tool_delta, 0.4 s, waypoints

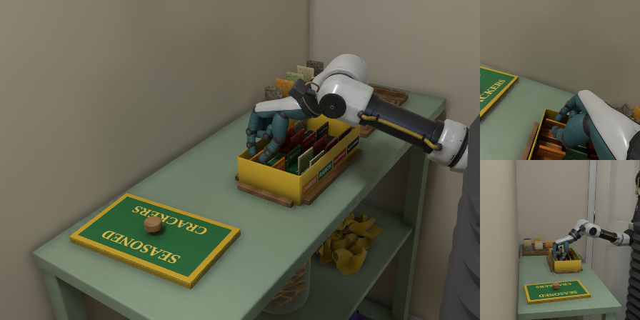R 8 527 931, -36 92 -13, -70 -18 69, 4, tips 15 33 124, 16 59 125, 7 45 65, -10 42 57, -22 42 53. Base. Camera 589, -3 50 86, 100 5 0

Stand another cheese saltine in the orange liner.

R491510461497500510501t500499500i500503500m500500503r500499504l500500501 B501500500
